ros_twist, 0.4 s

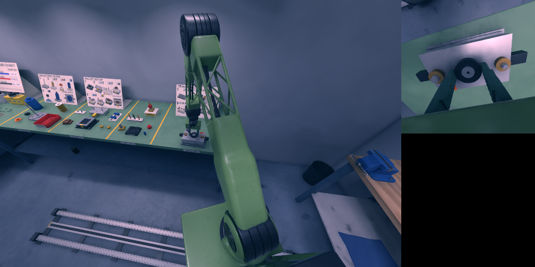R 746 56 78, 0 0 -100, 38 92 0, 53. Base. Camera 18 176 858, 68 -16 -72, -23 -97 0

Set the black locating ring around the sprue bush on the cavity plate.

twist: {linear: {x: -0.001, y: 0.000, z: -0.006}, angular: {x: 0.00, y: 0.00, z: 0.00}}
gripper: {position: 0.044}
cmd_vel: {linear: {x: 0.000, y: 0.000}, angular: {z: 0.000}}
